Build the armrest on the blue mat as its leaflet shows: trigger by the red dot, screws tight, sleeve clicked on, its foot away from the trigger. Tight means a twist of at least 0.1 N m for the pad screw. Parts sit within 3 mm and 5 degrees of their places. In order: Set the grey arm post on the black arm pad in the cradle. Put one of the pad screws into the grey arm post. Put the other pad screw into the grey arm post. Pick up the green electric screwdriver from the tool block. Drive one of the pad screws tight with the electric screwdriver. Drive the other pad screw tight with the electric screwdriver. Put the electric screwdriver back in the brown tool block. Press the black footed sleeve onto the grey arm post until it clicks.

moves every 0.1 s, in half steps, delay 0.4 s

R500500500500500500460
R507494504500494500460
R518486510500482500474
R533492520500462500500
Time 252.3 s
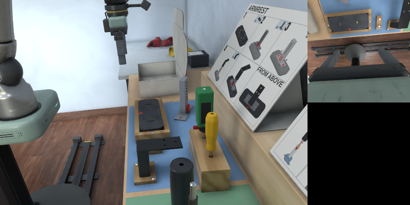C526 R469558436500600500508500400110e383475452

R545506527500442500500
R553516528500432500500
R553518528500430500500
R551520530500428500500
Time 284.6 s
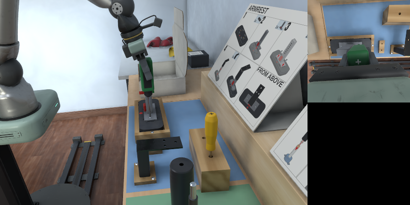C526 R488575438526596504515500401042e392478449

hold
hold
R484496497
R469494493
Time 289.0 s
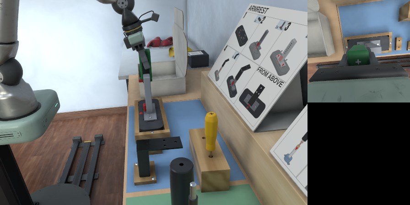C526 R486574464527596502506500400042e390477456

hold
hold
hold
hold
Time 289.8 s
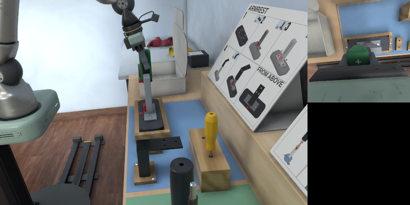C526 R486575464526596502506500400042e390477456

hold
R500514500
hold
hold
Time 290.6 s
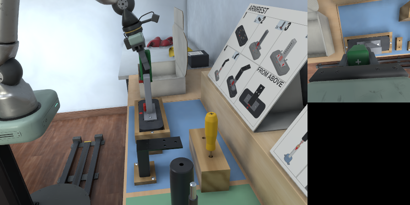C526 R486575464526596502506500400042e390477456

hold
hold
hold
hold
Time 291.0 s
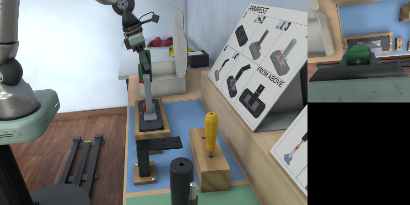C526 R486575464526596502507500400042e390477456

hold
hold
hold
hold
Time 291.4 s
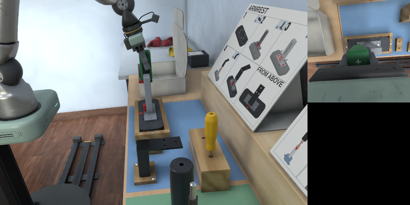C526 R486575464526596502508500400042e390477456

R500506500500498500500
R500500500500492500500
R500498500500488500500
R500494500500488500500
R500488500
R498484500
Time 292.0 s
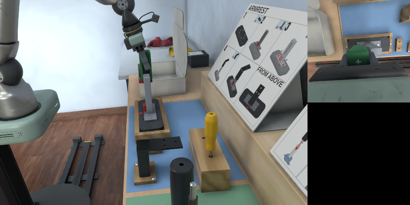C526 R486575464526596503510500401042e390477456

R498488500
R500494500
hold
hold
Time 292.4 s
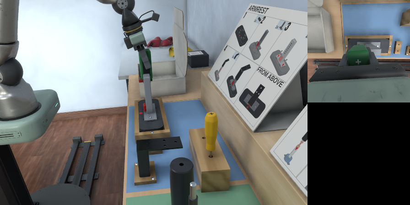C526 R486573464526596505516500401042e389477455

R509488504
R523478507
R547480510500502500500
R566488507
R570494481500504498500
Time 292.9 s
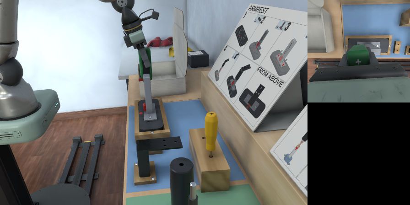C526 R486572464526596505515500401042e390477455

R563492448500504498500
R552492422500504498500
R545494410500504500500
R538492404500504500500
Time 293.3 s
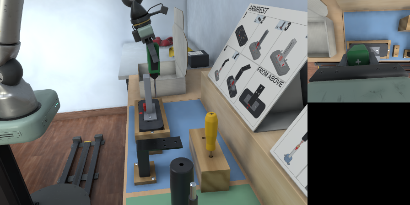C526 R498569465526597504514500401042e399481455

R534494403500504500500
R532494403500506498500
R532492403498506498500
R532492403498504500500
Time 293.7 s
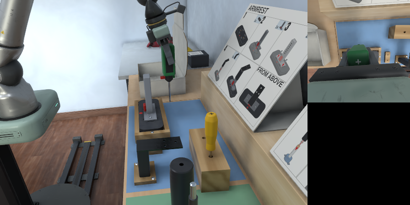C526 R509568448526596504511501401042e408486449

R534494403500504500500
R534494403500504500500
R533492405500504500500
R533494409500504498500
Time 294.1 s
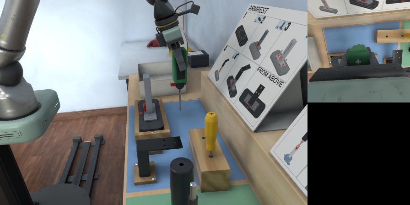C526 R516566426527596502507500400042e415492440

R528500418498504498500
R520508445
R513514470
R505510489
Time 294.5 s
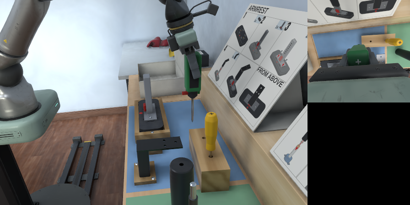C526 R524565404526597502504501400042e424503430

hold
hold
hold
R498504500500500502500
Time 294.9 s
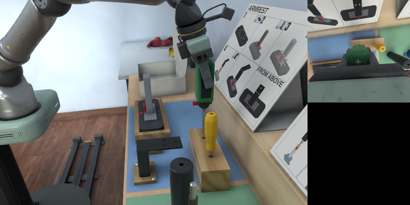C526 R528568393527596501503500400042e428510426

R498512500
R500520500
R500526500
R500536502
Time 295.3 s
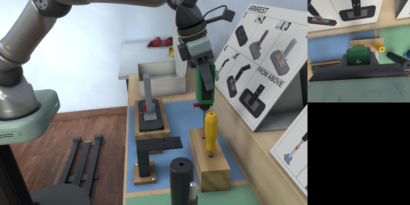C526 R528568393527596501503500400042e428510426

R498544502
R498544500
R498540500
R500532500
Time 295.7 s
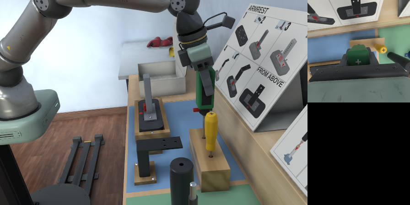C526 R528573393526596501503500400042e428510426

R500520500
R498508500
hold
hold
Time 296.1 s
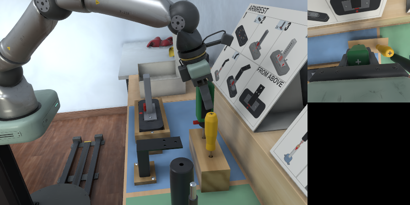C526 R528583393526596501503500400042e429512425

hold
R500500500500500502528
hold
hold
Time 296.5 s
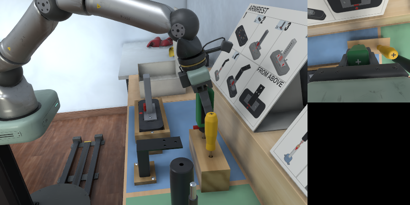C526 R528585393527596501503500400042e429512425

hold
R490500500
R473498500
R449496497502500502500
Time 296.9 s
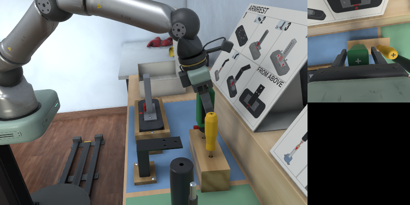C526 R528585393526597501503500400070e429512425

R426500492501500506500
R410508482499498512500
R404518472498498518500
R404528462500498520500
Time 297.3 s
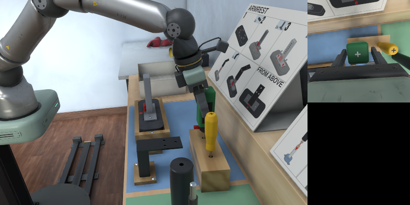C526 R522585393525597501503500400070e425507425

R405530458499496522500
R409532457499496522500
R416542463500496520500
R437558472500498516500
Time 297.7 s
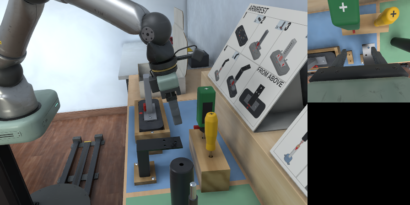C526 R501589387514599500504500400070e417499424

R467574484500500510500
R487584495
R496588499
R500578500
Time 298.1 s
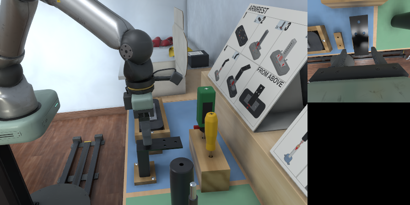C526 R483599379499600500507500400070e415499421

R500556500
R500530500
R500512500
hold
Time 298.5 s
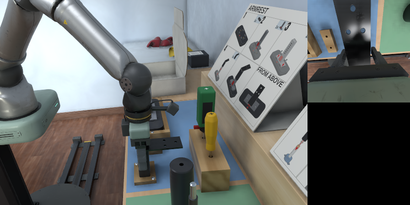C526 R481617379497600500507501400070e420506417

hold
hold
R500500500500498500460
R500500500500498500460
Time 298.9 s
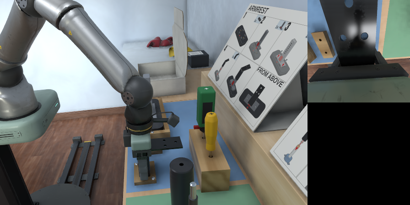C526 R481621379497600500507500400070e421508417

R500500500500500500460
R500500500500502500490
R500490500500500500490
R500474500500500500490
R502450502
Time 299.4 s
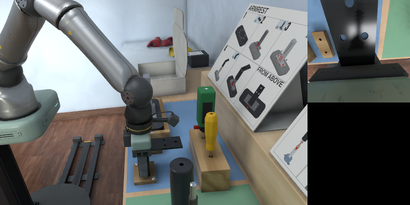C526 R481621379497600500508500400049e421508417

R501426504
R501414523
R503418550
R505428571
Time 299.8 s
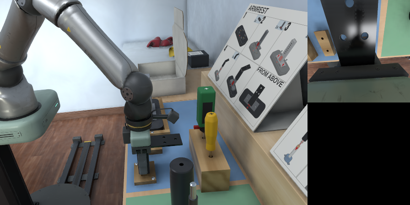C526 R481616379497600500507500400049e420505418

R503438580
R501444586
R503446587500500498500
R503448589
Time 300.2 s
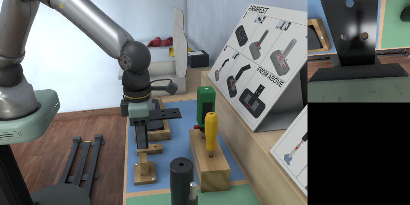C526 R482598388498600500507500400049e413495426

R502450591
R502454591
R502456593
R503458595
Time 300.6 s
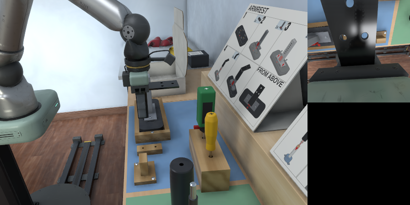C526 R482586408498600500507500400049e407487437

R505464597
R505472595500500498500
R504482591
R504494575
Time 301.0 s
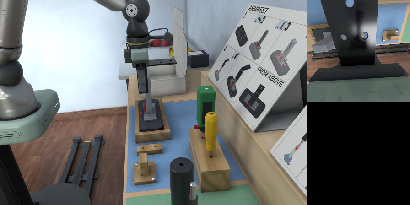C526 R483577429498600500507500400049e402483445

R504508548
R503512523
hold
R500500502
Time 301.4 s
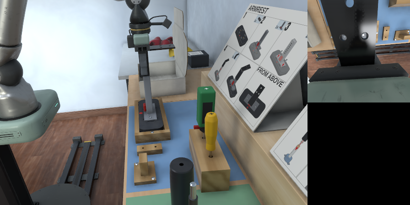C526 R484573448499600499507500400049e400481452

hold
R500498500
R500500498
R500506498
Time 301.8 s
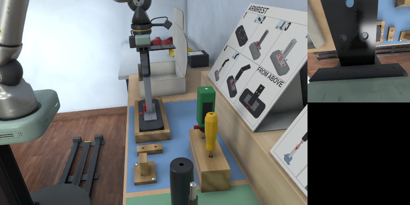C526 R484575451499600500507500400049e401482452

R500512498500502500500
R502514500
R500516500
R500518500
R500516500
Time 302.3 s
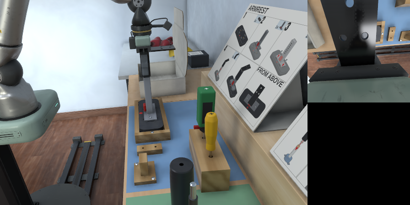C526 R484576451499600500506500400049e401482452

hold
hold
hold
hold
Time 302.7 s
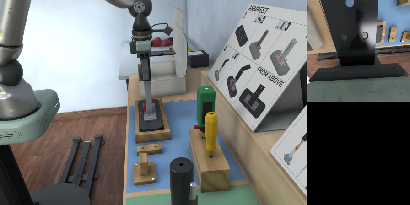C526 R484580451499600500506500400049e403483452

R500514500
R500532500
R500544500
R500548500
R500548500
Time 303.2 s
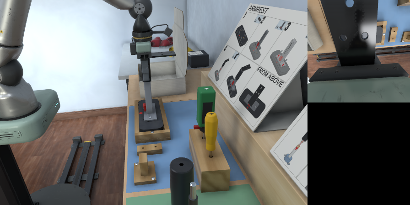C526 R484581451499600500506500400049e404483452

R500542500
R500534500
R500526500
R500522500
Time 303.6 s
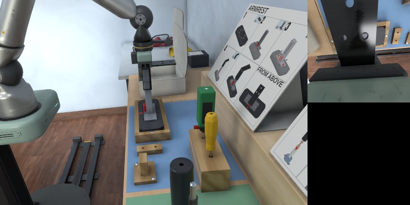C526 R484591451499600500506500400049e408486452

R500524500
R500532500500500500500
R500536500
R500536500
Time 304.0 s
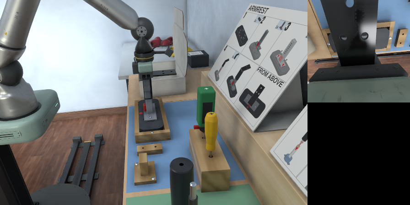C526 R484597451499600500506500400049e410487452

R498530500
R498522500
R498512500
R498502500
